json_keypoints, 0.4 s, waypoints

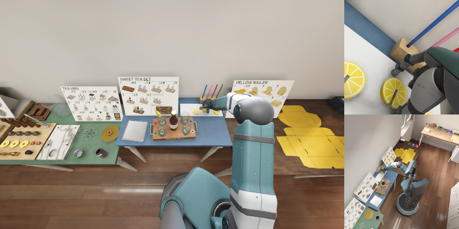R 569 408 27, 1 1 -100, 80 61 1, 31, tips -4 14 124, 33 76 126, 6 44 77. Base. Head 44 57. Camera -10 222 792, 38 38 -84, 70 -71 0
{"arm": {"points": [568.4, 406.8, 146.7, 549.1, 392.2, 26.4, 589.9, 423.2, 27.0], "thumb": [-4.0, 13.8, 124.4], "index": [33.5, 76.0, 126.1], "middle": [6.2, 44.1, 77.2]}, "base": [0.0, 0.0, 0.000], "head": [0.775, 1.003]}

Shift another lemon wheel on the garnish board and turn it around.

{"arm": {"points": [568.3, 406.9, 146.7, 554.8, 396.5, 26.5, 584.3, 419.0, 26.9], "thumb": [-5.0, 23.0, 125.1], "index": [33.3, 66.7, 126.1], "middle": [6.2, 44.6, 78.9]}}
